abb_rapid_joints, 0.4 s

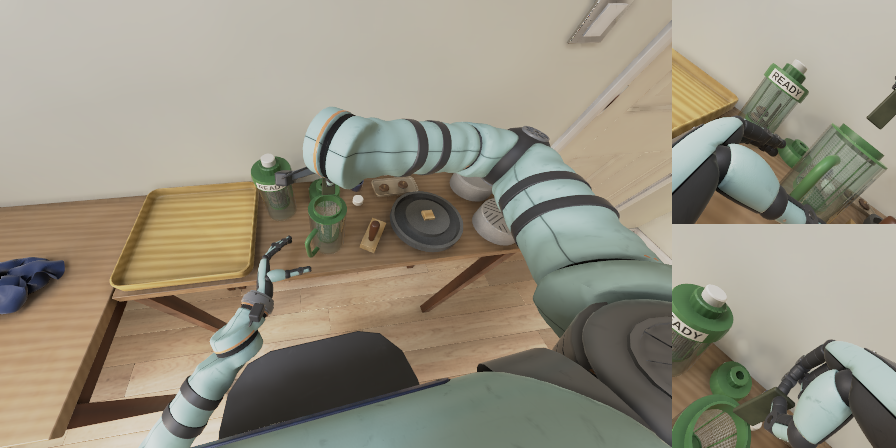R joints 78 42 -56 127 100 -146 151, 450 -78 242, 15 -3 -99, 98 -15 15, 0, tips 14 31 90, 16 44 92, 5 37 53. L joints -7 21 -39 123 -30 -21 135, 365 15 94, 38 -92 -9, -92 -38 0, 79, tips 13 7 104, 17 -85 106, 3 -85 105. Torso joints 268. Base. Camera 118 -15 564, 55 -13 -82, -21 -98 2
T_ROB_R: MoveAbsJ [77.6,42.4,-56.4,127.3,100.2,-145.8,150.7], vmax, fine, tool0;
T_ROB_R: g_MoveTo 0.0;
T_ROB_R: Set_thumb [14.5,30.6,90.1];
T_ROB_R: Set_index [16.4,44.0,91.5];
T_ROB_R: Set_middle [5.3,37.5,53.2];
T_ROB_L: MoveAbsJ [-7.2,21.1,-39.4,123.1,-29.6,-21.0,134.6], vmax, fine, tool0;
T_ROB_L: g_MoveTo 79.2;
T_ROB_L: Set_thumb [13.1,6.6,104.5];
T_ROB_L: Set_index [17.5,-85.1,105.6];
T_ROB_L: Set_middle [3.2,-85.4,105.3];
Set_torso [267.7];
Set_base [0.0,0.0,0.0];

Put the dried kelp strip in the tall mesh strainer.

T_ROB_R: MoveAbsJ [80.2,42.9,-62.0,128.0,99.2,-142.6,154.2], vmax, fine, tool0;
T_ROB_R: Set_thumb [15.3,36.3,87.1];
T_ROB_R: Set_index [16.8,38.8,88.4];
T_ROB_R: Set_middle [5.3,37.6,53.2];
T_ROB_L: g_MoveTo 79.4;
T_ROB_L: Set_thumb [13.2,6.6,104.6];
T_ROB_L: Set_index [17.4,-84.5,105.7];
T_ROB_L: Set_middle [3.2,-85.6,105.3];
Set_base [0.1,0.0,0.0];
